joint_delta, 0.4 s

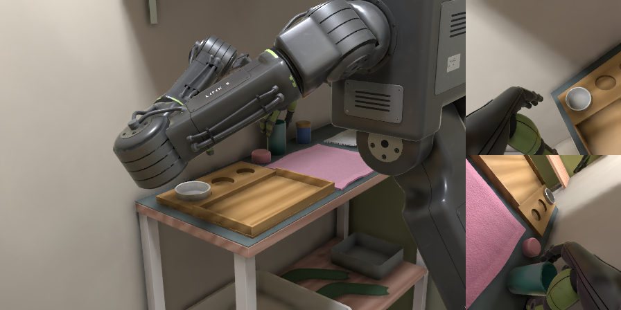R joints 42 43 -34 71 88 -72 -89, 557 -291 76, 31 0 -95, 4 100 1, 69, tips 15 5 125, 24 89 126, 6 89 125, -10 40 66, -22 39 60. L joints 45 50 -50 134 37 -95 63, 417 182 177, 0 0 -100, -100 0 0, 96, tips 15 12 123, 21 -106 124, 4 -106 125, -13 -107 122, -28 -104 102. Torso joints 464. Base. Camera -428 955 544, 65 -69 -33, -74 -67 -4

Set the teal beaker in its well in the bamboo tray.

R500500500500500500501488t500506500i500493500m500492500r500500500l500500500
